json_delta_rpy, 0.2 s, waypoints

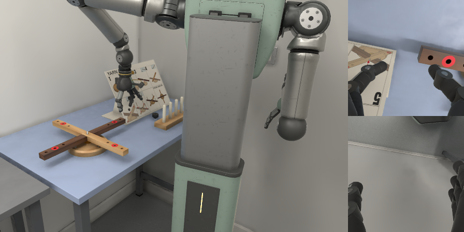R 366 -237 905, 1 0 -100, 0 100 0, 126, tips 0 -75 145, 23 74 147, 0 74 147, -23 74 147. L 172 485 947, 1 -1 -100, -99 10 -1, 61, tips 0 43 145, 23 -102 130, 0 -36 147, -23 -102 129. Base. Camera -1019 -167 1477, 87 30 -39, 34 -94 5

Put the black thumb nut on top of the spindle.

{"right": {"position": {"x": -0.2, "y": -0.6, "z": 0.0}, "rotation": {"roll": 0.0, "pitch": 0.4, "yaw": 0.1}}, "left": {"position": {"x": 85.7, "y": -39.2, "z": -7.0}, "rotation": {"roll": -0.1, "pitch": 0.1, "yaw": 1.5}, "grip": 0.42, "thumb": {"thumb_x": 0.0, "thumb_y": -6.0, "thumb_z": -1.0}, "index": {"index_x": 0.0, "index_y": -1.0, "index_z": -1.0}, "middle": {"middle_x": 0.0, "middle_y": 0.4, "middle_z": -0.2}, "ring": {"ring_x": 0.0, "ring_y": -1.0, "ring_z": 0.0}}, "base": {"forward": 0.1, "left": -0.2, "turn_left": 0.0}}
